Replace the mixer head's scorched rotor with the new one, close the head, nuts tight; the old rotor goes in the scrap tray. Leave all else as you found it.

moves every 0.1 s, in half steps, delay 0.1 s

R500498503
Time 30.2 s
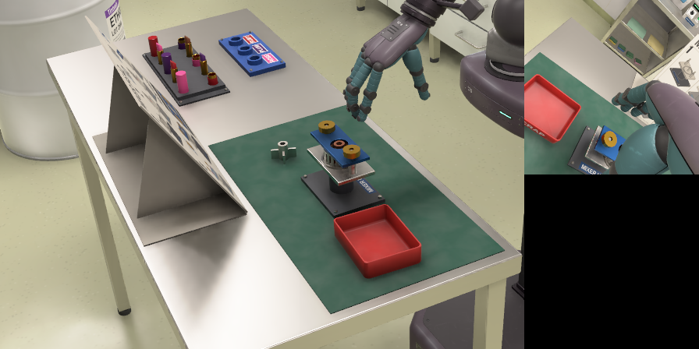C533 R537672557500600500408500461096t515488623i521606624m504606625r487607622l472604602e610589638

hold
Ri501500500r500489501l500498501
Ri502500500m501500500r500458494l502476507
Rm502500500r502436467l506446496
Rm502500500r503447447l507438468
Ri501500500r502475452l504461454
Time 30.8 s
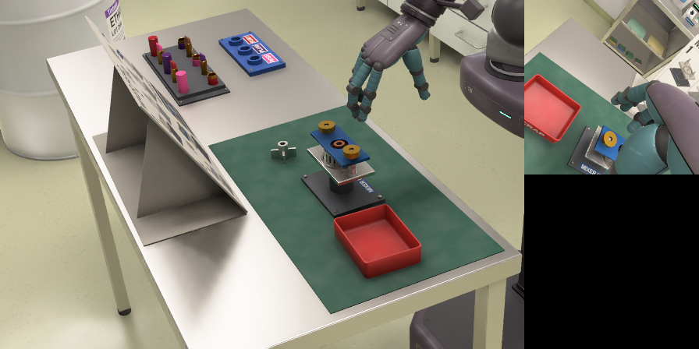C533 R537672557500600500408500461096t515488623i522605624m504606625r487579621l473591608e610589638

Rl501487464
Rl501500485
Rr500500498l501500497
R500494503l501500498
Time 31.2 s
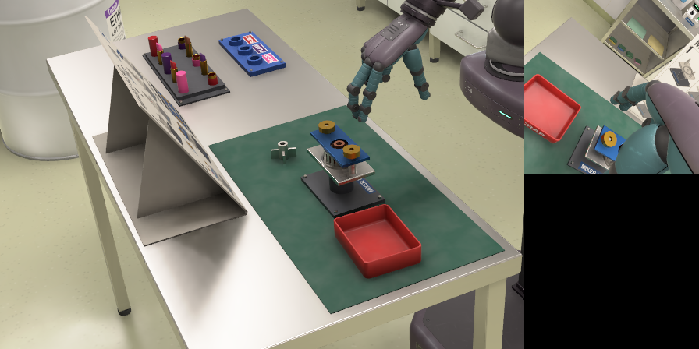C533 R537672557500600500408500461096t515488623i524605624m506606625r490540567l478539564e610589638

R500480503e500482500
R500462503l500500498e500464500
R500450503l500500498e500450500
R500452503e498448499
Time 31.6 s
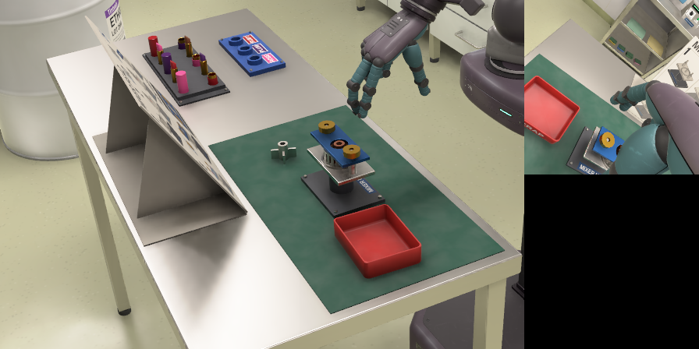C533 R537669557500600500408500461096t515488623i524605624m506606625r490540567l479539562e610586638

R500464503e498460499
hold
hold
hold
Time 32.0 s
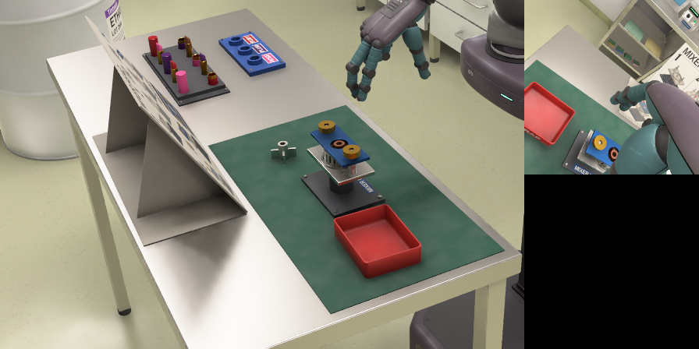C533 R537662557500600500408500461096t515488623i524605624m506606625r490540567l478539560e610579638

hold
hold
B499502500
B494512499
B486526499
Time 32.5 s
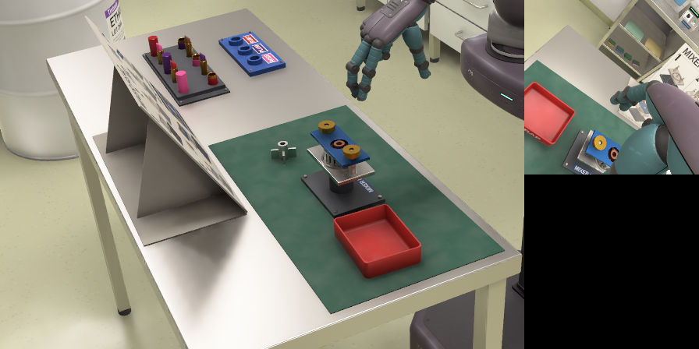C533 R538662557500600500408500461096t515488623i524605624m506606625r490540567l478539560e610579638

R507498497 B479539498
B476545498
B478542498
B483532499
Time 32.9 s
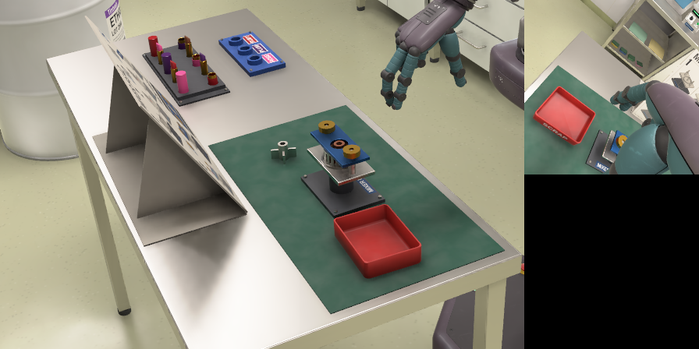C533 R552662545500600500408500461096t515488623i524605624m506606625r490540567l478539560e622579628

B491516499
hold
hold
hold
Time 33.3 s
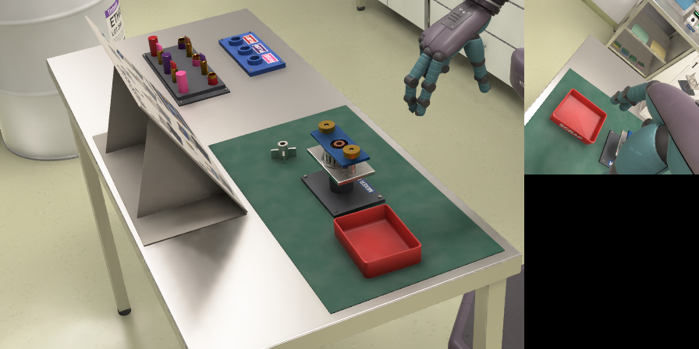C533 R557662541500600500408500462096t515488623i524605624m506606625r490540567l478539560e630579622

hold
hold
hold
hold
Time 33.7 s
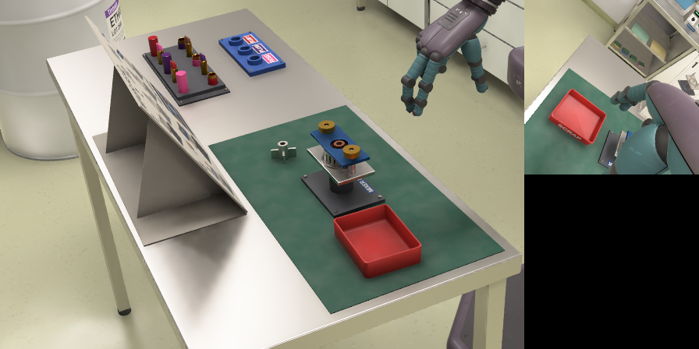C533 R557662541500600500408500462096t515488623i524605624m506606625r490540567l478539560e630579622

R493504510500514500500t500502501i500497501m500498500
R484512516500530500500t500512501i500485501m500488500
R472522527500552500500t500511501
R461530536500570500500t500514501i500489500m500488500
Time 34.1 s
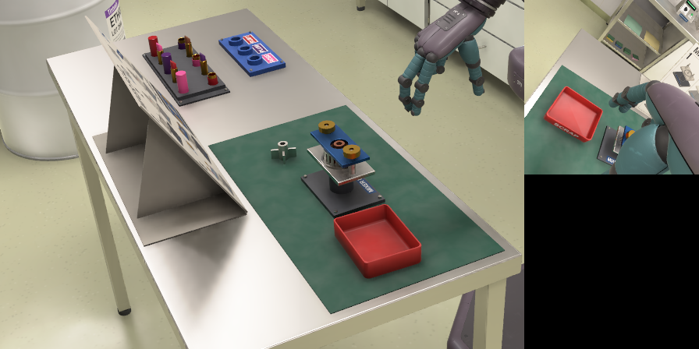C533 R555663543500600500404500471088t515494624i524596626m506600625r490540567l478539560e629579621

R453534543500584500500t500512500i500490500m500488500
R449538545499590502500t500512500i500489500m500488500
R449538545499594502500t500512500i500489500m500488500
R449538545502594501500t500505500i500499500m500498500r500500499l501500499
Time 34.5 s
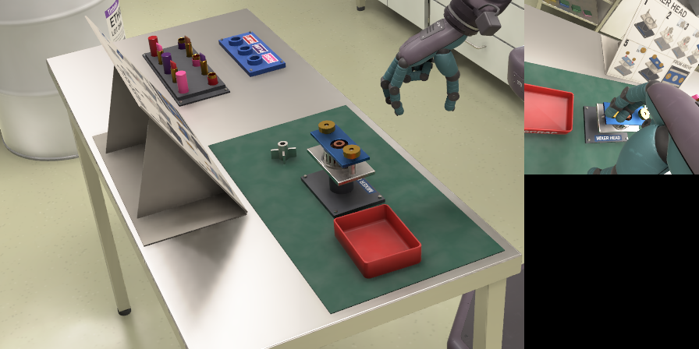C533 R547669549500600500402500520059t515509624i524582626m506585625r490540567l478539560e623580613

R452538545502590501500t501521497i499492499m500490498r500501498l501500498
R454536541500584500500t500502500i500498500m500496500r500501500l500500499
R463528536500568500500t500505499i500495499m500495499
R474520528500552500500t499493501i501501500m500501501r500500501
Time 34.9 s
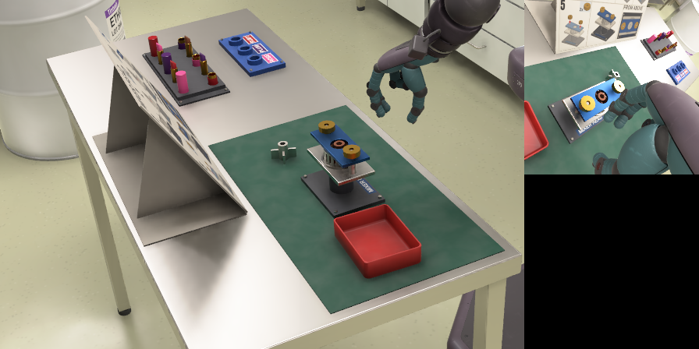C533 R539676556500600500426500567040t516522624i523576625m506577625r490540566l479539559e614583601

R486510517500530500500
hold
hold
hold
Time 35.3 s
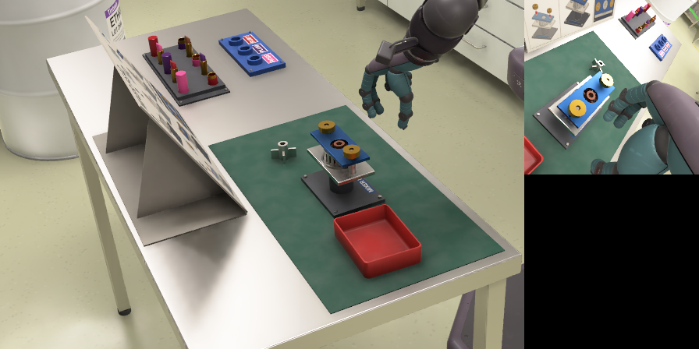C533 R536678559500600500439500579046t515517624i524577625m506578625r490540566l478539559e610586595

hold
hold
R501498506
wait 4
R494504505500516500500
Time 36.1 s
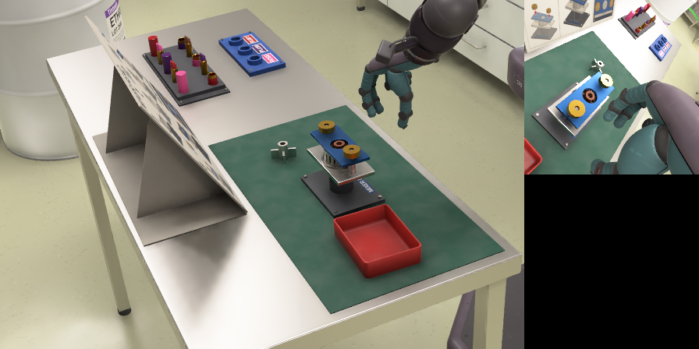C533 R536678559500600500439500579046t515516624i524577625m506578625r490540566l478539559e610586596

R484510509500536500500
R472520512500564500500
R463526516500584500500
R454532517500598500500
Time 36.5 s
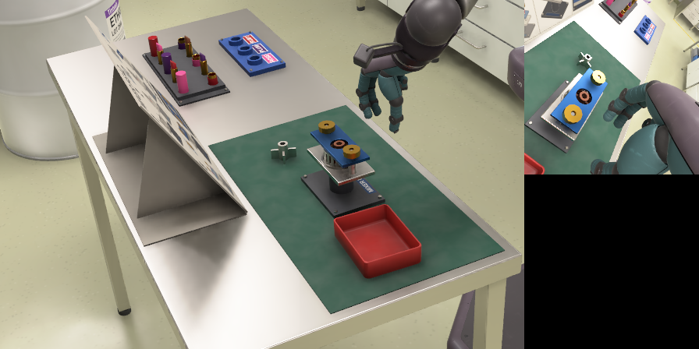C533 R533680560500600500460500592046t515516624i524577625m506578625r490540566l478539559e606588591

R451534518500604500500
R453538519500604500500
R459536518500600500500
R468532515500582500500
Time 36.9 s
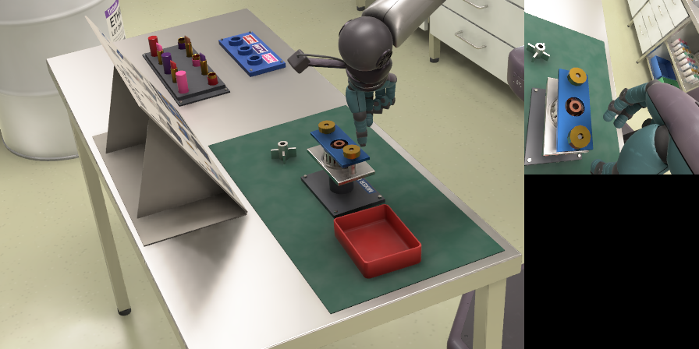C533 R525686563500600500521500598046t515516624i524577625m506578625r490540566l478539559e592600580

R479524510500560500500
R488514506500534500500
hold
hold
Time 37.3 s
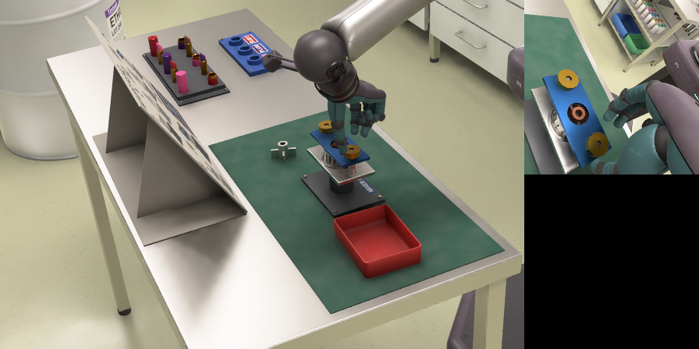C533 R521690564500600501552500586046t515516624i524577625m506578625r490540566l478539559e582609577

hold
R502510501497500501500t500506500i500495500m500495500
R503518499
R502526501i500495500m500495500
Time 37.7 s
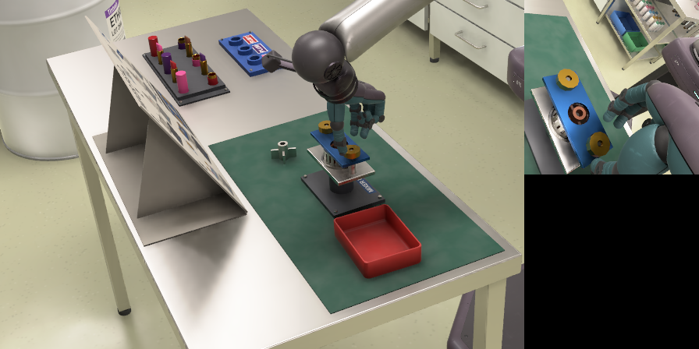C533 R521691564500600500553500585041t515519624i524575625m506575625r490540566l478539559e582609577

R502524501t500505500i500495500m500495500
R501520503t500504500i500496500m500495500
R502512504t500504500i500496500m500495500
R502506504t500504500i500495500m500495500
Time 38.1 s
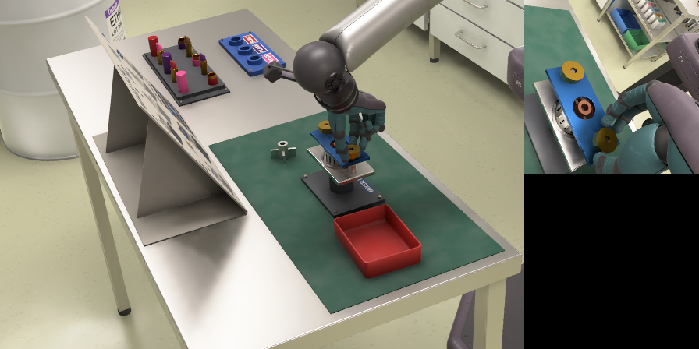C533 R521696564500600500553500585029t515525625i524569625m506569625r490540566l478539559e581610577

Rt500505500m500495500
Rt500499500i500495500m500495500
Rt500499500i499500500m500497500
Rt501514496i499494498m500494497r500500499l501500499
R500500500500494500500t503529491i498488496m500490495r500500497l501501498
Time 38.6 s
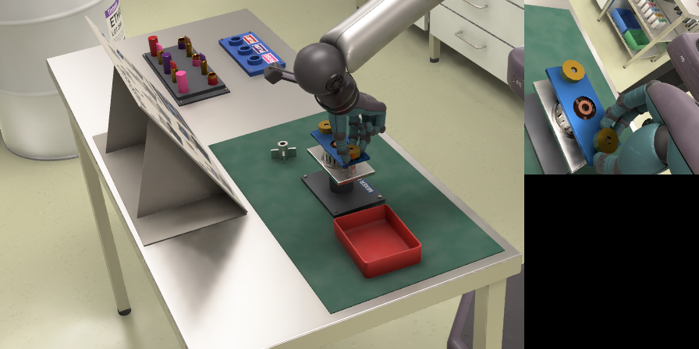C533 R521696564500600500553500585025t515524625i524565626m506564626r490540566l478539559e581611576

R500500500500462500500t504538484i498483494m499485492l501501497
R501498503500424500500t504535485r500500497e537464506
R502498504500396500500t504534486i497482494m500484493r500500497l501500498
R502498504500386500500l500500498
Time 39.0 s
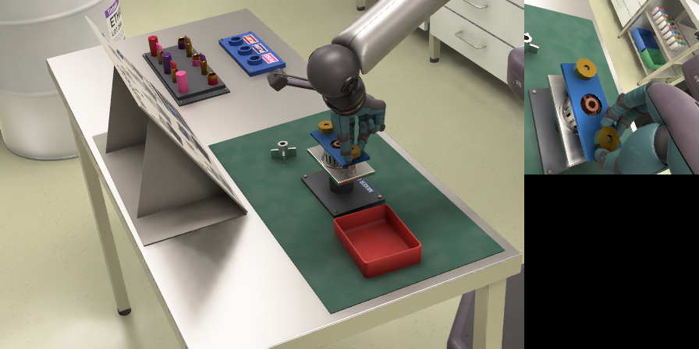C533 R521696563500600499529501596020t516529624i524565625m505563625r490540563l479540556e583608576

R502498504501384503500r500500497l500500498
R501498503501384503500
R501498503499384502500i497483494r500501497l500501498
R501498503500384500500e545448565
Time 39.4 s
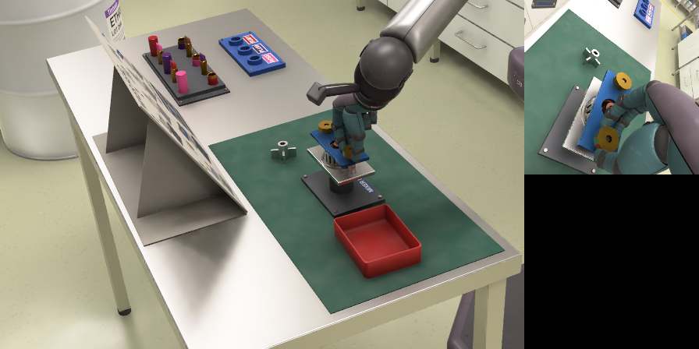C533 R521696564500600500461500592021t516528624i524564625m506564625r490540560l479540554e594598581

R501498503500384500500
R500498500499384502500t502534485r500501498l500501498
R502498501499384502500
R502498501499390502500
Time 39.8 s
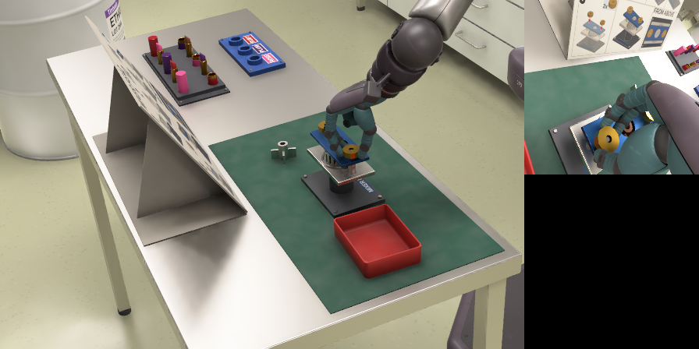C533 R521696564500600500411501545021t516528624i524564625m507564625r490542557l478541552e602589593

R502498501499422502500r500501499
hold
R502498501499488502500
hold
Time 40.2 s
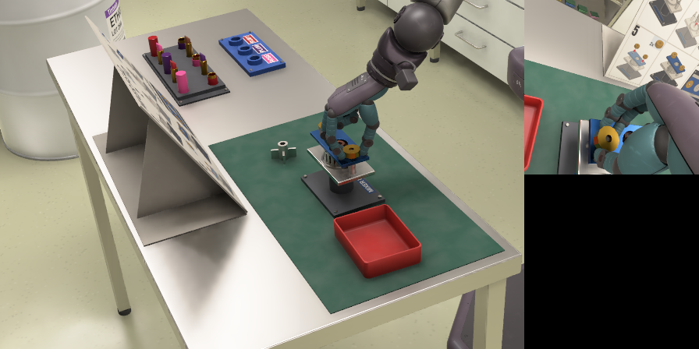C533 R521696564500600500400500504020t516529624i524565625m507564625r490542556l478542551e604586602

hold
R494498501t501526491i498487496m499488495
R488498504t500509498i499495499m500496499
R476498517500502500500t500499500i500501500m500501500
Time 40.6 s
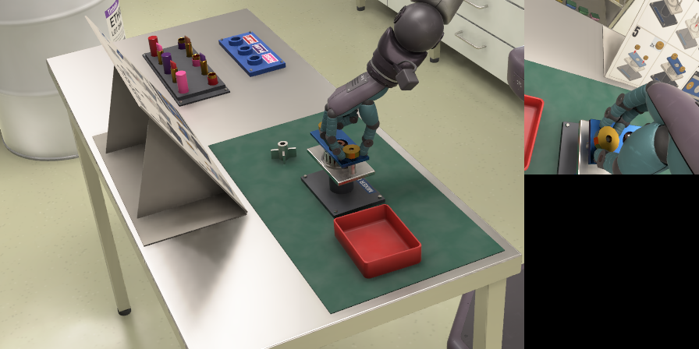C533 R521696564500600500400500504021t516528624i525564625m506563625r490543556l478542551e604585602

R466498532t500498499i500504500m501504500
R451498536500506500500t500499499i500507500m500507500
R443500526500506500500t498502498i500507500m500508500r500499502l501498502
R448498498500506500500t500507499r500498506l501498505
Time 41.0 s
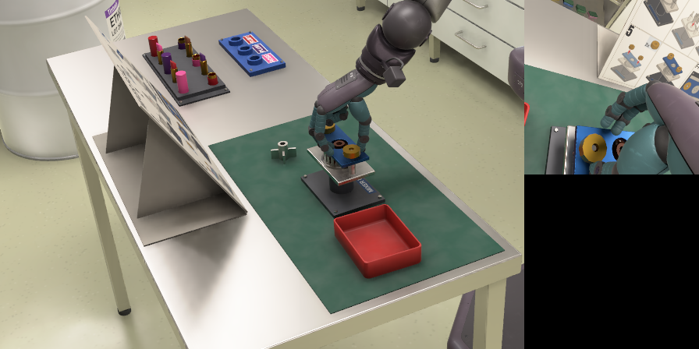C533 R515696568500600500400500505038t514514625i524568625m507568625r490543556l478542551e602586602

R463498472500506500500t503509499r500500505l500499504
R491496457499506502500t504508500r500499503l500499503
R517498451499506502500t506505500r500500502l500500502
R540498462
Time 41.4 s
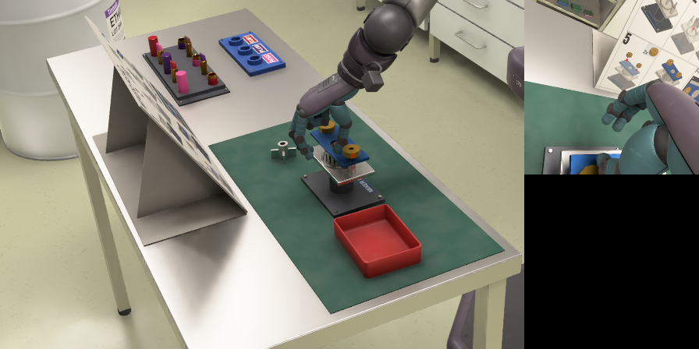C533 R509696564500600500400500508030t512527623i524572625m506572625r490541562l478539556e597589600

R552500480500506500500t505495501r500500502l500500502
R552500509500506500500t503491502r500500502
R541502533500506500500t500489502i499500500l500500502
R514500551500506500500t497491502r500500502
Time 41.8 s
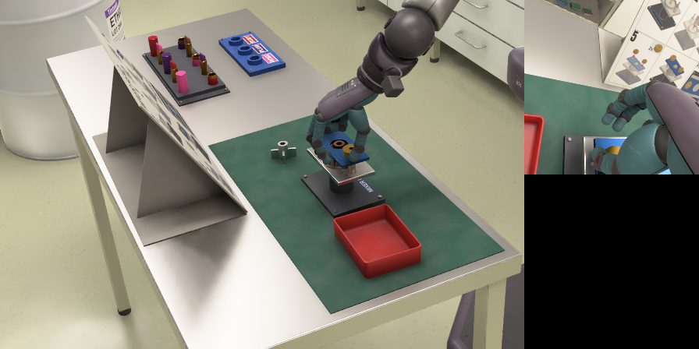C533 R517696561500600500401500511031t520526624i524572625m506572625r490541564l478539558e601587598

R489500555500506500500t495494501
R462498544500506500500t494498500l501500501
R449498528500506500500t494503499r500499501
R450498502500506500500t496508499
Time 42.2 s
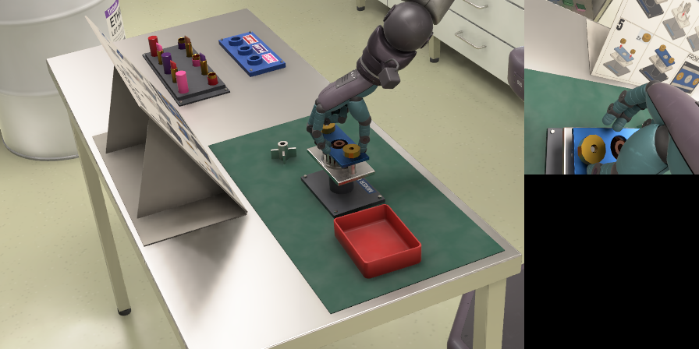C533 R517696568500600500401500514044t517512625i523572625m506572625r490541565l478539559e603586601

R461498476t500511499
R486496457500504500500t503510499
R511498449500506500500t506508500e495508482
R537498457t508503500
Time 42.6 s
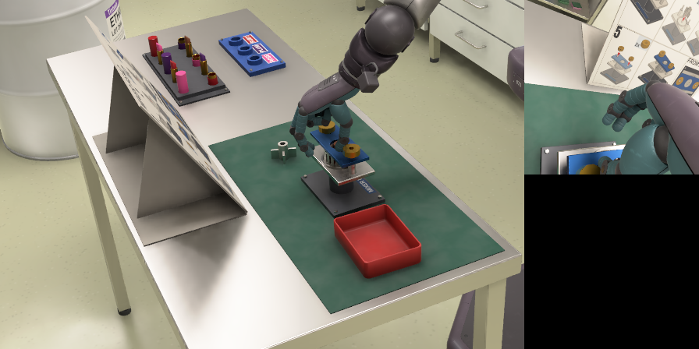C533 R509696566500600500401500517031t509526623i523572625m506572625r490540566l479539560e598589599

R553500473499506502500t508497502
R555502501500506500500t506491502
R545502526500506500500t501486503
R519500547500506500500t497487502
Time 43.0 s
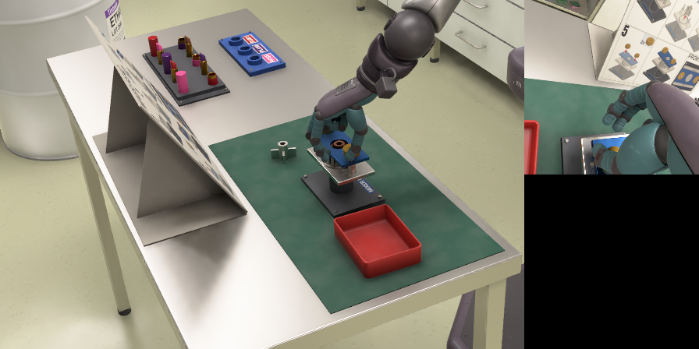C533 R517695561500600500402500520027t521529623i523572625m506572625r490540566l479539560e601588597

R493500556t494489501
R468500551500506500500t492495500
R452500535t492501500
R449498506500506500500t494507500
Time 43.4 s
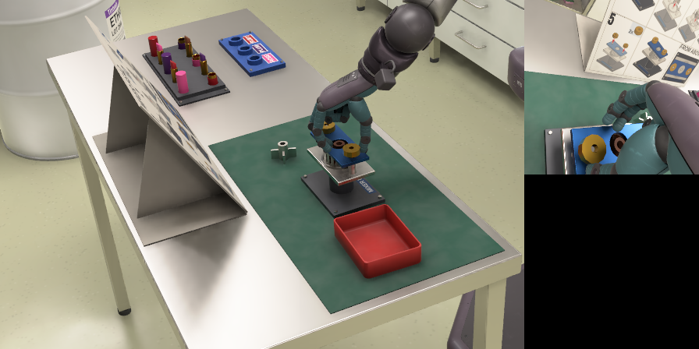C533 R516696569500600500403500523046t516511625i523572625m506572625r490540566l479539560e603587600

R460498480t499511500
R482496459500506500500t503511499
R506498448t506510499
R532498454497506501500t509505500
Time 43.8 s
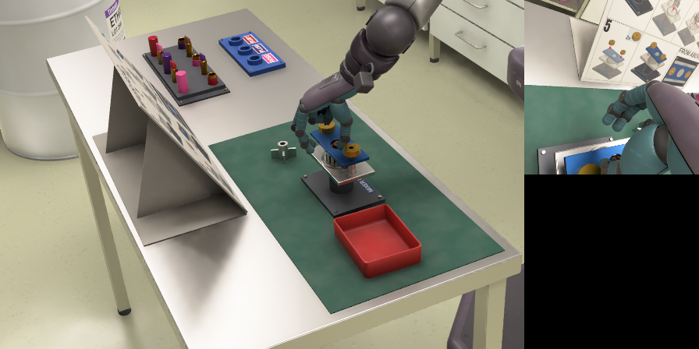C533 R510695567500600500403500526032t507525623i523572625m506572625r490540566l479539560e598589598

R550500469t509497501
R554500496500506500500t507490503
R549502521500506500500t502485503
R524502546500506500500t497484503
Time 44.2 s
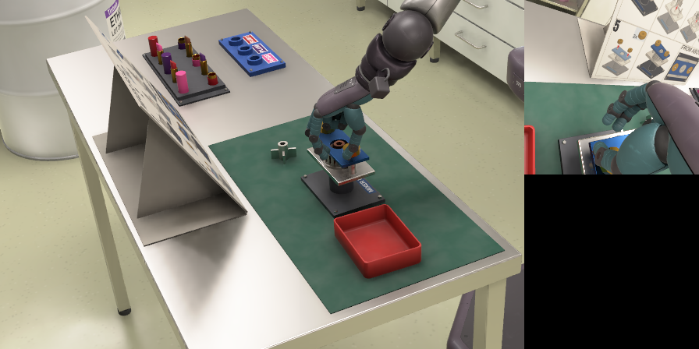C533 R516695561500600499404500528026t522531623i523572625m506572625r490540566l479539560e601588596

R497502557500506500500t494488501
R471500553500506500500t493494500
R455498537500506500500t493501500
R452498510500506500500t495507500
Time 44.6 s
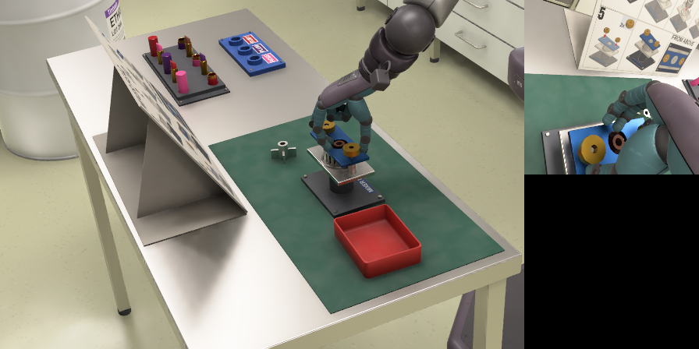C533 R516695569500600499405500531047t516510625i523572625m506572625r490540566l479539560e603587598

R457498485t499511500
R478498461500504500500t503512499
R502498448500506500500t507510499
R530498450t509505500
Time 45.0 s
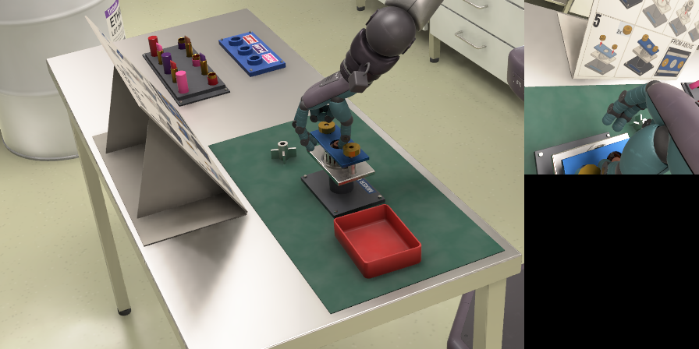C533 R510695568500600500406500534033t508524623i523572625m506572625r490540566l479539560e598589596

R548500462500506500500t509498501
R554502491500506500500t507490503
R548502518500506500500t502486503
R527502543500506500500t497486503
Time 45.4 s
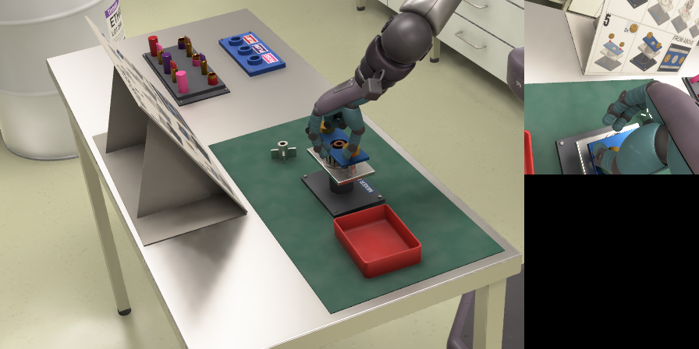C533 R516695562500600500407500537027t522530623i523572625m506572625r490540566l479539560e601589594

R503500556t494489501
R477500555500506500500t492494500
R459500542500506500500t492501499e474504509
R451498515500506500500t493507499
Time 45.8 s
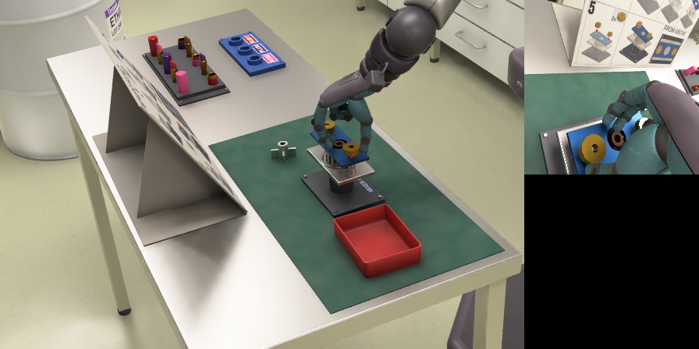C533 R517695570500600500408500539046t516511625i523572625m506572625r490540566l479539560e603587597

R456498487t499509499
R477498463500504500500t502507500
R501498450499506502500t505505500
R526498452t505500501
